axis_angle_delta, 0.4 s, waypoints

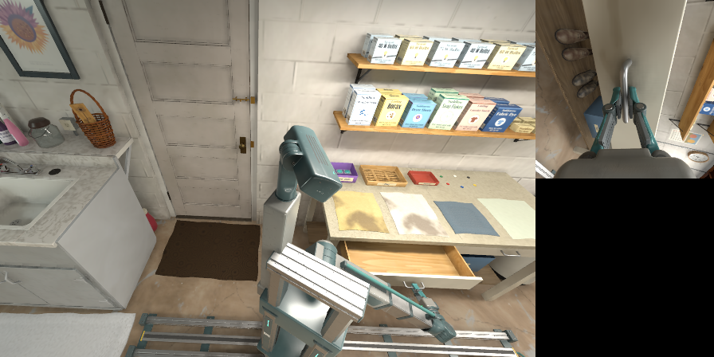R 379 -476 760, 85 47 -26, 22 13 97, 9. Base. Camera -509 -13 1982, 66 36 -66, 50 -86 4

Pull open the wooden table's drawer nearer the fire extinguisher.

position: -6.3 -3.6 0.0; rotation: -0.46 0.24 -0.86 0.3; gripper: 0.0
base: 0.0 0.0 0.0
